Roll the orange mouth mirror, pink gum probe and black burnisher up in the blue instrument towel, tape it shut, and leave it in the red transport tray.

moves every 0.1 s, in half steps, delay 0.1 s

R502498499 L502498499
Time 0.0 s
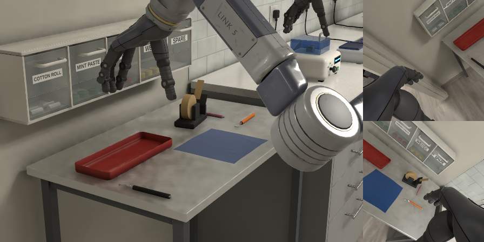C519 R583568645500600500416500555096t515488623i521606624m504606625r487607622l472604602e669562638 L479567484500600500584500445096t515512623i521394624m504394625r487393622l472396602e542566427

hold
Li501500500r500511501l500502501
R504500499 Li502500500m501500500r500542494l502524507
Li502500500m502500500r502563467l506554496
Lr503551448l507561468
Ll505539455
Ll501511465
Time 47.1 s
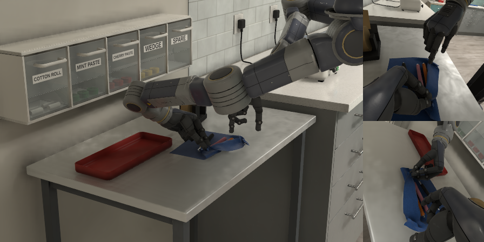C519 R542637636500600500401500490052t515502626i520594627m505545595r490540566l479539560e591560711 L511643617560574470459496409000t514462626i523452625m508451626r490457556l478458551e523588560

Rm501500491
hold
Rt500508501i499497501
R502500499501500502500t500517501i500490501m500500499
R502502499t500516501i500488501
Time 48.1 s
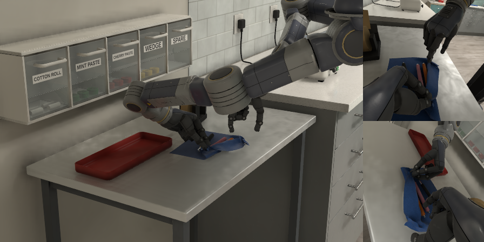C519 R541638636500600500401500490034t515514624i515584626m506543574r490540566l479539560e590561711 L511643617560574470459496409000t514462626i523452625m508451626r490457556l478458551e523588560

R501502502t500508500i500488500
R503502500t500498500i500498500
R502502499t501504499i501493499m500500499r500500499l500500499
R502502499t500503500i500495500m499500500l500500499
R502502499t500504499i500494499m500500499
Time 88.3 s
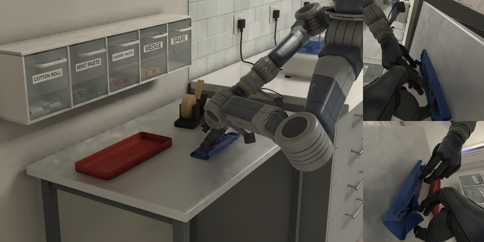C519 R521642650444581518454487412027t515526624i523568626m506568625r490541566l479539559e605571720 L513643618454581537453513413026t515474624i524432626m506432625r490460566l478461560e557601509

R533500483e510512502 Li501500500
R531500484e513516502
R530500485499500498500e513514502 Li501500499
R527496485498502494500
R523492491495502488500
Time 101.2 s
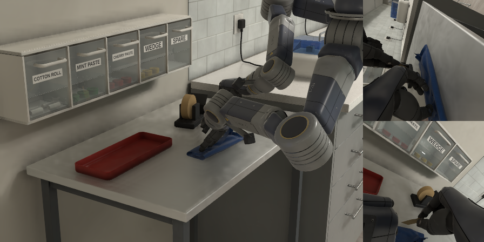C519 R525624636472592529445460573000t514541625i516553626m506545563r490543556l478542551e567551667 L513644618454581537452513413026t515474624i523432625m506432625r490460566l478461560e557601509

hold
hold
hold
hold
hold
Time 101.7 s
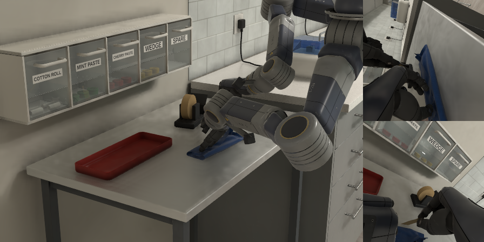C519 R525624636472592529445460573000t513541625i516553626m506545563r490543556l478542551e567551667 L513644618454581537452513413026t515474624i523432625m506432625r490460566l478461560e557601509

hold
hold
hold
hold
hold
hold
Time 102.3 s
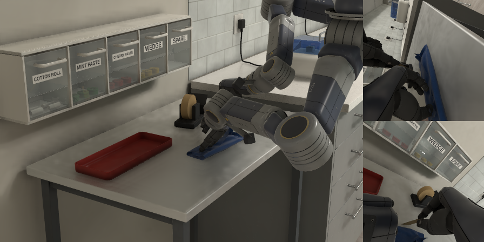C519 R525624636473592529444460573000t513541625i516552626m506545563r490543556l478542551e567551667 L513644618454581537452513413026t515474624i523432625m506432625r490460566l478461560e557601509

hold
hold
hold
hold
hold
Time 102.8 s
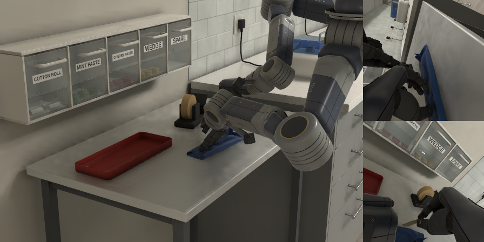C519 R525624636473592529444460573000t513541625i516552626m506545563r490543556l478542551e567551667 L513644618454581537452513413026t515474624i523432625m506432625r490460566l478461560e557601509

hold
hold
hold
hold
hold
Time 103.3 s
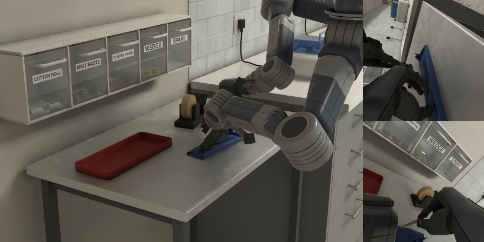C519 R525624636473592529444460573000t513540625i516552626m506545563r490543556l478542551e567551667 L513644618454581537452513413026t515474624i523432625m506432625r490460566l478461560e557601509

hold
hold
hold
hold
hold
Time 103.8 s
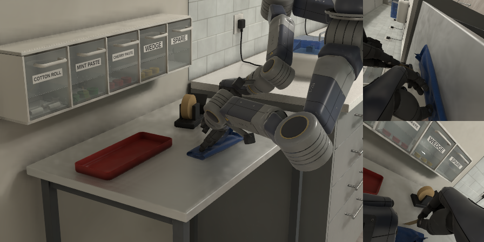C519 R525624636473592529444460573000t513540625i516552626m506545563r490543556l478542551e567551667 L513644618454581537452513413026t515474624i523432625m506432625r490460566l478461560e557601509

hold
hold
hold
hold
hold
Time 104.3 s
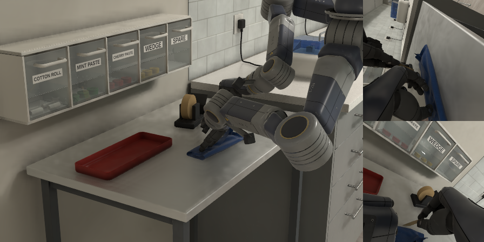C519 R525624636473592529444460573000t513540625i516552626m506545563r490543556l478542551e567551667 L513644618454581537452513413026t515474624i523432625m506432625r490460566l478461560e557601509

hold
R509512508496500519500
R513526512491500536500
R512534511494500526500
R508534504e498524494
R513528494e497516487
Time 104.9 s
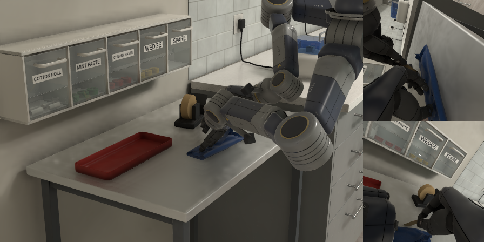C519 R526630638457587526452454575000t512540625i517552626m506545563r490543556l478542551e566556668 L513644618454581537452513413026t515474624i523432625m506432625r490460566l478461560e557601509

R521522488500500497500
R522522486
R521528488500502497500
R518530490502502496500
R515532490502500496500
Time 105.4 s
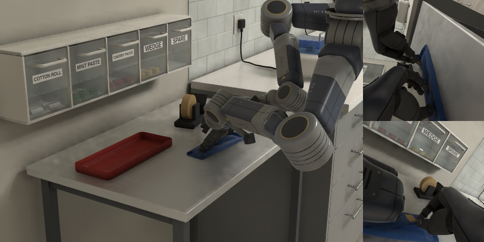C519 R531638634459587526451455575000t512540625i517551626m506545563r490543556l478542551e566562664 L513644618454581537453513413026t515474624i523432625m506432625r490460566l478461560e557601509

R509532492500500497500e500518487
R506532495500500497500e500514487
R506518498500500497500
R504506499
hold
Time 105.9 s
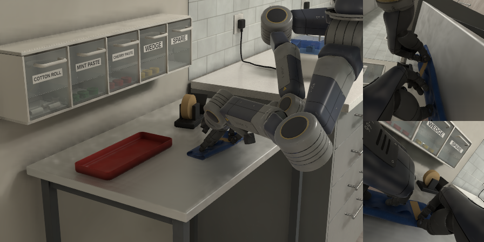C519 R532645633462588527450456575000t512540625i517551626m506545563r490543556l478542551e566567660 L513644618454581537452513413026t515474624i523432625m506432625r490460566l478461560e557601509

hold
hold
hold
hold
hold
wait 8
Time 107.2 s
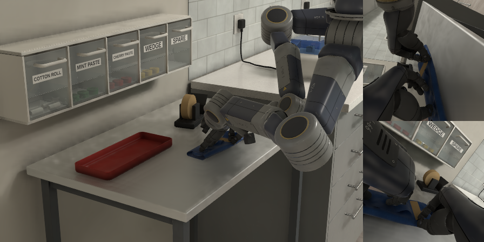C519 R532645633462588527450456575000t512540625i517551626m506545563r490543556l478542551e566567660 L513644618454581537452513413026t515474624i523432625m506432625r490460566l478461560e557601509

hold
hold
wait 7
R506502495491498486500t504513495i502489496m500500501
R510502487482496473500t503501498i500500499m500499504r500499503l501499502
R511502488480494467500t503487499i499517501m500500506r500499504l501498505
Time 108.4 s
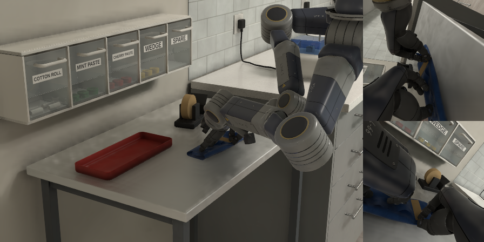C519 R533645632467592523447462576000t512540625i517551626m506545563r490543556l478541551e566566661 L513644618454581537452513413026t515474624i523432625m506432625r490460566l478461560e557601509

R508500494480492467500t502482499i498522500m500498508r500498506l501497506e506480545
R503494500480490470500t502481500i499522500m500500505r500499504l500499506e509472550
R501492504481488471500t500489500i499513499
R501494504487492482500t500497500i500503500m500500502r500500502l500500502
Ri500499500m500500503r500500502
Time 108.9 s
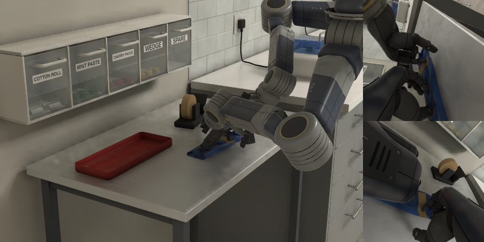C519 R535644630494600505434492575024t515520624i515575625m506544571r490541563l479539559e568561674 L513644618454581537452513413026t515474624i523432625m506432625r490460566l478461560e557601510

Rr500500502
Rr500500502
R503498500i500499500
hold
hold
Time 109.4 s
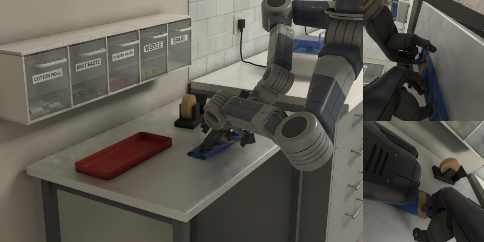C519 R535644630494600504434494575022t515521624i515573625m506544574r490540566l479539559e568560676 L513644618454581537452513413026t515474624i523432625m506432625r490460566l478461560e557601509

R503500503
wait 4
R504478502501492502500t500502500i500498500
R501460504505484503500t500507499i500494499m500500498r500500499l500501499
R488464513508470506500t500502500i500499500m500500501r500500501l500501500
R475480523509458511500t500505499i500495499m500500499r500500499l500500499e513462528
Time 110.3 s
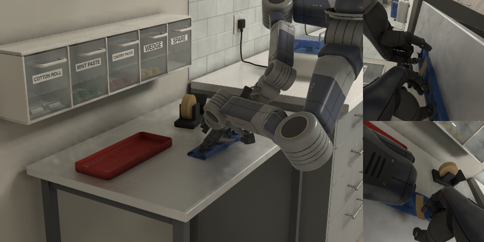C519 R535640630493600505429491570019t515523624i515571625m506544574r490540566l479539559e569557677 L513644618454581537452513413026t515474624i523432625m506432625r490460566l478461560e557601509

R469498529509454511500t500498501i500502501m500500501r500500501l500500501e516468534
R471512527509458511500e514486532
R483524517505474506500e507506518
R497532505e500520503
R503526500t500499500e496518495
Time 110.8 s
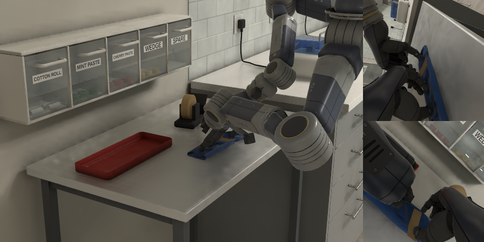C519 R527641636483598509410481540019t515524625i516571626m506543574r490540566l478539560e572552685 L513644618454581537452513413026t515474624i523432625m506432625r490460566l478461560e557601509

R503516500
R503510500
R503506500
hold
Ri499499500
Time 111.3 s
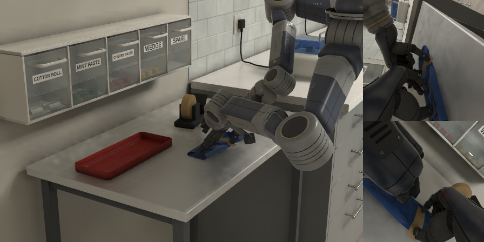C519 R527645636482598509410480540019t515523625i515571626m506543574r490540566l478539560e571555684 L513644618454581537452513413026t515474624i523432625m506432625r490460566l478461560e557601509

R503504500
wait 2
R504480502t501500499i500499499 L503478500t500505500i500496500m500496500
R510458505 L503460503499496498500t500513500i500487500m500487500
R541446523498506494500e520454530 L506468508499480490500t500521500i500480500m500479500e483480496
R579448543492512488500i500501500e534448550 L512486514501464483500t500525500i500475500m500475500e490496503
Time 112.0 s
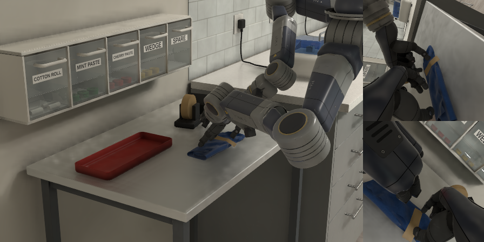C519 R528639637483598508410481540019t515523624i515570625m506543574r490540566l478539560e572552686 L512639618455582535456513411043t515482624i523424625m506424626r490460566l478461560e556599509

R599452552491516486500t500500501i500501501e546452561 L514494520502458480500t500522500i500481501m500478500e502520514
R603456557491518484500e553456563 L514496522502456477500i500489500
R603456557491518484500e561454563 L511496519502454477500i500495499
R596460552491516484500e568456558 L510498518500454479500
R561476532494510490500 L509496516500454479500i500498500
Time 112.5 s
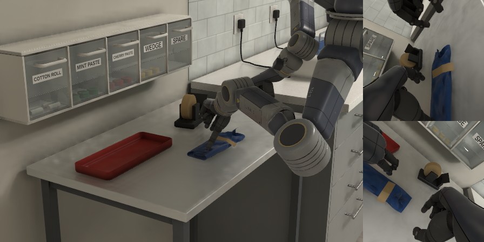C519 R555627651497600502416497554020t515523625i515571626m506543574r490540566l478539560e585539701 L515638622461590519497519402093t515507624i524400625m506398626r490460566l478461560e557606514

R522492510499504496500 L509496516502454477500
L507498515502454477500
L507498515500456479500
L509498516500456479500
L511496517500456479500
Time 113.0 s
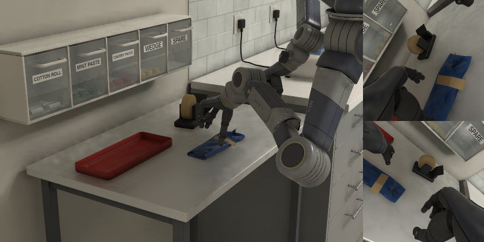C519 R560625654501600500418500557019t515523625i515571626m506543574r490540566l478539560e591535706 L518638626476597506542516411094t515507624i524399626m506398626r490460566l478461560e562621529

L511498517500456479500
L509498516500456479500
L507498515500454479500
L507502515502458480500e472496542
L505518509501476489500
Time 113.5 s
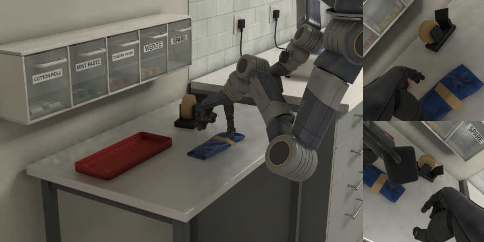C519 R560625654501600500418500557019t515523625i515571626m506543574r490540566l478539560e591535705 L521637630496600500578503437094t515507624i524399626m506398626r490460566l478461560e558625545

L504532502500492497500
L504524499
L502508499
hold
hold
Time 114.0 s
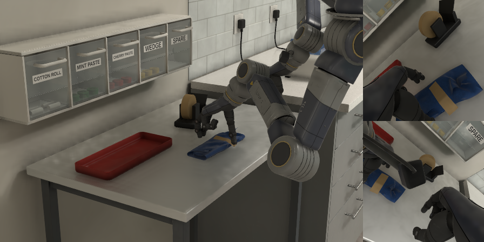C519 R560625654501600500418500557019t515523625i515571626m506543574r490540566l478539560e591535705 L521642631499600500582501443094t515507624i524399626m506398626r490460566l478461560e560626547

hold
hold
hold
R500498497 L500500497
hold
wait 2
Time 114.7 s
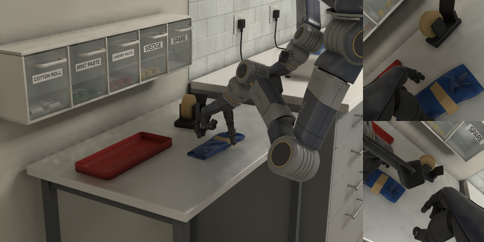C519 R560625654501600500418500557019t515523625i515571626m506543574r490540566l478539560e591535705 L521643631499600500582501443094t515507624i524399626m506398626r490460566l478461560e560626547

L503516500500496500500t500493500i500508500m500507500
L503530500502492499500t500489500i500511500m500511500
L503522500502494499500t500490500i500510500m500511500
Lt500491499i500509499m500511499
Lt500490500i500510500m500512500
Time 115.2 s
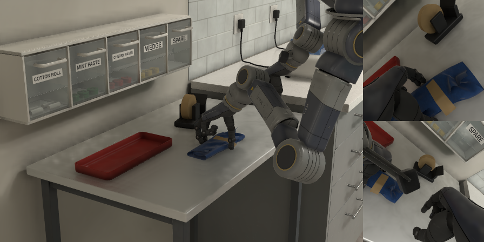C519 R560625654501600500418500557019t515523625i515571626m506543574r490540566l478539560e591535705 L521647631500600501584501446074t515497625i523409626m506408626r490460566l478461560e564628547

Lt500489500i500510500m500512500
Lt500488500i500512500m500512500
Lt500490500i500512500m500512500
Lt500490500i500513500m500512500
Lt500490500i500508500m500511500
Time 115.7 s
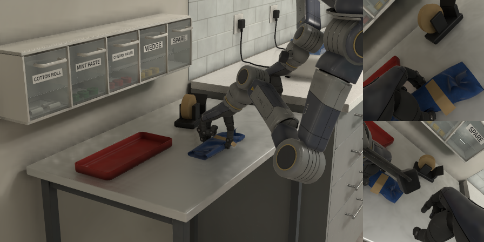C519 R560625654501600500418500557019t515523625i515571626m506543574r490540566l478539560e591535705 L521647631500600501584501446044t515485625i524426626m506426625r490460566l478461560e563628547

Lt500493500i500507500m500506500
Lt500497499i500504499m500503499
Lt500491498i499508498m500506498r500500499l501500499
Lt501486498i499509498m500508498r500500497l501500497
Lt501483498i499510498m499508498
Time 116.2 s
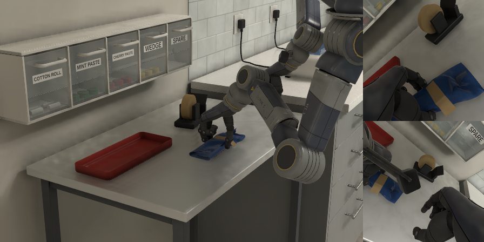C519 R560625654501600500418500557019t515523625i515571626m506543574r490540566l478539560e591535705 L521647631499600501584501446040t515487625i524432626m507431626r490460566l479461560e563628547

Lr500500497l501500497
Lr500500497l501500498
Lm500508497l500500498
Lr500500497l500500498
L503500497l500500498
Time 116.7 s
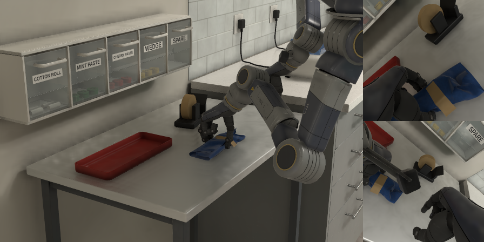C519 R560625654501600500418500557019t515523625i515571626m506543574r490540566l478539560e591535705 L521647631500600501584501446039t515487625i524433626m506431626r490460561l479461555e563628547

L503496497497498500500r500499497l500499498
L502488499l500499498
L500480500r499499498l500499498
L502482499r499499498
Lt500490499m500504500l500499499
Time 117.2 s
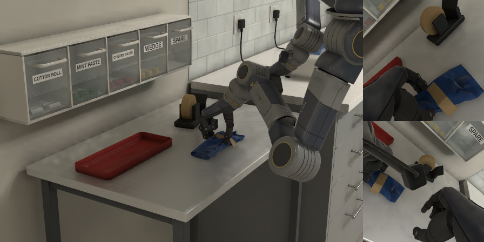C519 R560625654501600500418500557019t515523625i515571626m506543574r490540566l478539560e591535705 L521644631500600500585500447026t515478624i524437625m506436624r490459557l479459552e561627548

Lt500492499i499505499m500504500r500498500
Lt501491498i499505499m500505499
Lt501488498i499506499m500506498r500499500
Lt500492499i500504500m500505499
Lr500501501l500500501
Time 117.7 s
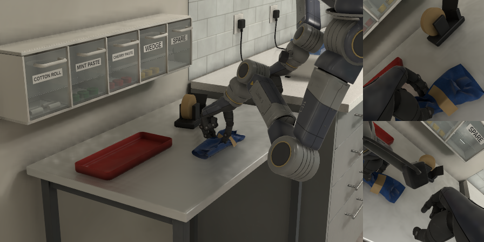C519 R560625654501600500418500557019t515523625i515571626m506543574r490540566l478539560e591535705 L521643631500600500585500447023t515477624i523441625m507437625r490457557l478459551e560626548

Lt500492498i500504499m499505499
Lt500494499i500505499m499505499
L503498500t501493499r500499499
Lt501494499i499504499m500504499l501500499
Lt500494499i499504499m500503500
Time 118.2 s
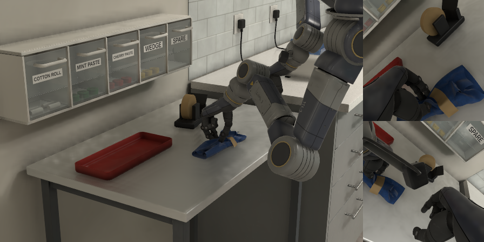C519 R560625654501600500418500557019t515523625i515571626m506543574r490540566l478539560e591535705 L521643631500600500585500447004t516465623i523447624m506445623r490457557l478459552e560626548

Li499504499m500503500r500500499l500500499
Lt500496499m500503500
Lt500496499i500504499m500503499
Lt500495499i500505499m500503499
hold
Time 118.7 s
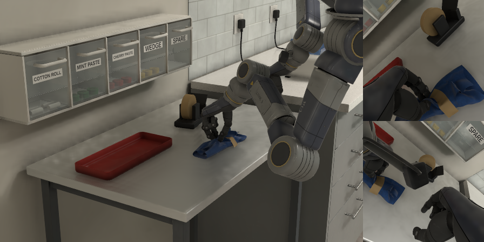C519 R560625654501600500418500557019t515523625i515571626m506543574r490540566l478539560e591535705 L521643631500600500585500447000t516463623i523449624m506449623r490457556l478459551e560626548

Lm500503499
Lt501494498i499505499m500503499
Lm500503499
Lt501493498m500503499
hold
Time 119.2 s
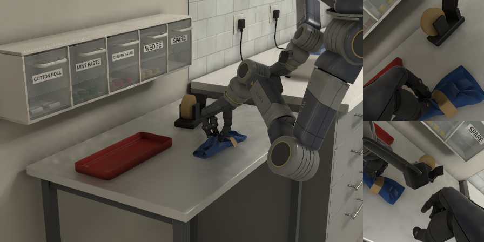C519 R560625654501600500418500557019t515523625i515571626m506543574r490540566l478539560e591535705 L521643631500600500585500447000t516463623i524451625m506450624r490457556l478459551e560626548

Li499505498m500503499
Lm500504499
Lt500492498
hold
Li498505498
Lt500491497i498506498m499504498
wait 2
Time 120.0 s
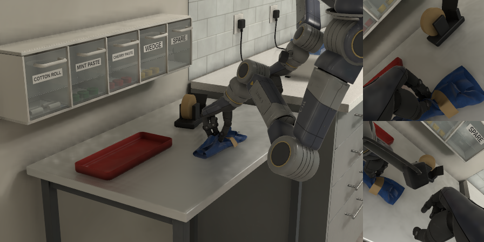C519 R560625654501600500418500557019t515523625i515571626m506543574r490540566l478539560e591535705 L521643631500600500585500447000t516463624i524451625m506451624r490457556l478459551e560626548

hold
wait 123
L502496499t501488497i498506498m500505498
L502494499t501487495i497507497m500506497
L503490497t501486495i497508497
L505484496t501485495m499507497
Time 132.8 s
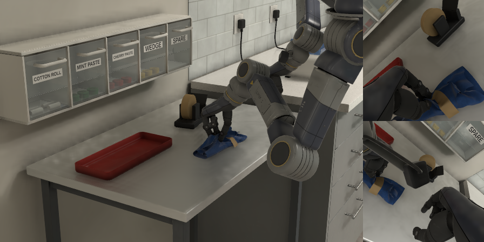C519 R560625654501600500418500557019t515523625i515571626m506543574r490540566l478539560e591535705 L521643631500600500585500447000t516463624i524452625m507451624r490457556l478459551e560626548

L506480498
L506480498e484492500
Li497509497e487494498
L502496499t501484495
L502498499
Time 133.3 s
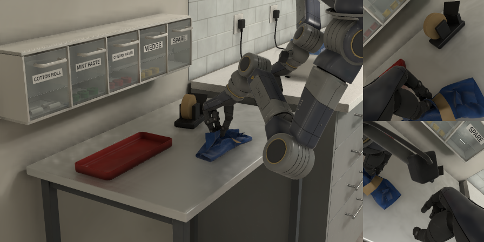C519 R560625654501600500418500557019t515523625i515571626m506543574r490540566l478539560e591535705 L522639630500600500585500447000t515464624i523452625m507452625r490457556l478459551e557625549

hold
hold
hold
hold
hold
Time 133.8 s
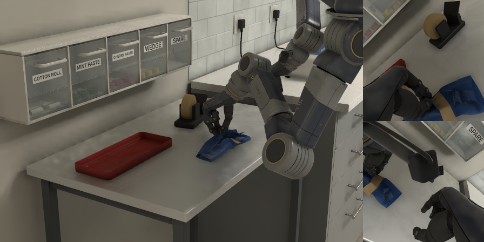C519 R560625654501600500418500557019t515523625i515571626m506543574r490540566l478539560e591535705 L522638630500600500585500447000t515463624i523451625m507452625r490457556l478459551e557625549

hold
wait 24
L497502503
L490504506
L485508510
L482514510
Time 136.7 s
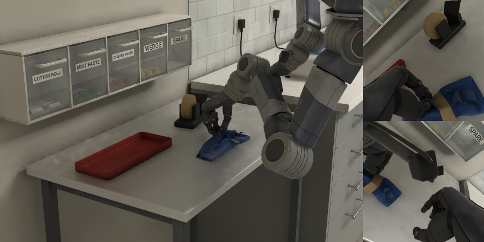C519 R560625654501600500418500557019t515523625i515571626m506543574r490540566l478539560e591535705 L521639631500600500585500447000t515463624i523451625m507452625r490457556l478459551e557625549

L484516509
L486516509
L494510505
hold
L502500499
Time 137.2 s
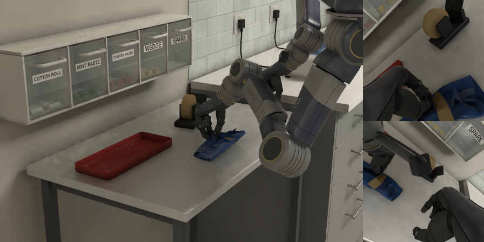C519 R560625654501600500418500557019t515523625i515571626m506543574r490540566l478539560e591535705 L516643634500600500584500447000t515463624i523451625m507452625r490457556l478459551e556624550

hold
Lt501485495i498509497
L502498496501502502500t500498499i501496501m500494501r500500502l501500501
L502496493503502503500t499522502i504471504m501469503r500502506l501501503
L504494492503500503500t499538501i503455502m501458502r500502505l501503506
L505494490503500503500t500538500i502458500m499460499r500502507l501502507
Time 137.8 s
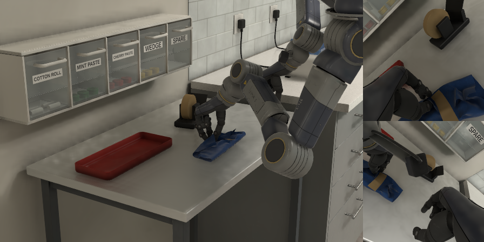C519 R560625654501600500418500557019t515523625i515571626m506543574r490540566l478539560e591535705 L516643633498600501584502446021t515473626i526439628m508434628r490459560l479459553e557625549

L505496488i498476497l500501505
L508496488i497484496r500500502
L511496488i498488496r500500502
L512498490i500490497r500500501
L512498490
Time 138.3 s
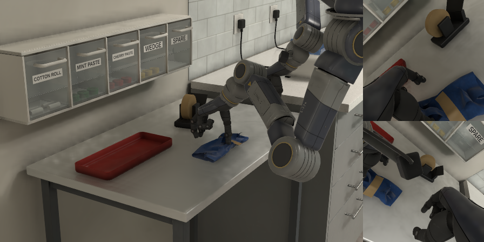C519 R560625654501600500418500557019t515523625i515571626m506543574r490540566l478539560e591535705 L518642630497600502584503446085t515504625i523405627m506403626r490460566l479461559e561626547

L514500491i501495498
L512500492i500495498
L510500494i500495498e503500495
L508502494
L505502496
